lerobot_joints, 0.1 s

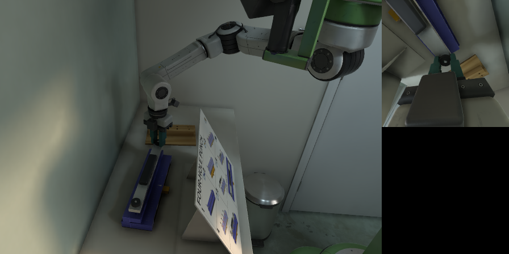R joints 25 85 -112 83 -93 68 150, 808 153 108, 0 0 -100, 100 1 0, 26. Torso joints 508. Base. Camera 303 832 769, 39 -72 -57, -86 -51 5
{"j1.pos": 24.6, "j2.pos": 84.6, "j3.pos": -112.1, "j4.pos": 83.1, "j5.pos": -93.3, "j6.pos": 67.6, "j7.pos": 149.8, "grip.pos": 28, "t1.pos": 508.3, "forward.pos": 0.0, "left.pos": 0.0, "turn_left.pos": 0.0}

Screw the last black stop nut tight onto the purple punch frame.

{"j1.pos": 24.7, "j2.pos": 84.4, "j3.pos": -111.8, "j4.pos": 83.1, "j5.pos": -93.5, "j6.pos": 67.9, "j7.pos": 160.7, "grip.pos": 44, "t1.pos": 508.7, "forward.pos": 0.0, "left.pos": 0.1, "turn_left.pos": 0.0}
